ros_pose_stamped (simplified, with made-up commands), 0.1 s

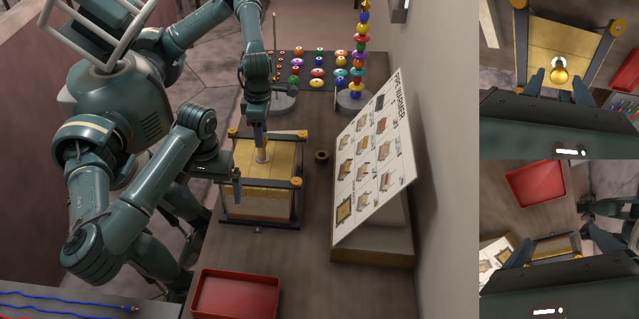R 326 -242 252, 0 0 -100, -100 3 0, 110. L 398 10 219, 0 0 -100, 0 -100 0, 54. Base. Camera 572 -861 955, -20 71 -68, 98 19 -9
right_pose: {position: {x: 0.3264, y: -0.2420, z: 0.2524}, orientation: {x: -0.695, y: 0.719, z: 0.002, w: 0.000}}
right_gripper: {position: 0.1100}
left_pose: {position: {x: 0.3978, y: 0.0103, z: 0.2195}, orientation: {x: 1.000, y: 0.001, z: 0.002, w: 0.002}}
left_gripper: {position: 0.0539}
base: {forward: 0.0000, left: 0.0000, turn_left: 0.000}

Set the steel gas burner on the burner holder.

right_pose: {position: {x: 0.3263, y: -0.2419, z: 0.2526}, orientation: {x: -0.695, y: 0.719, z: 0.002, w: 0.000}}
left_pose: {position: {x: 0.3973, y: 0.0099, z: 0.2029}, orientation: {x: 1.000, y: 0.001, z: 0.002, w: 0.002}}
base: {forward: -0.0001, left: 0.0001, turn_left: 0.000}
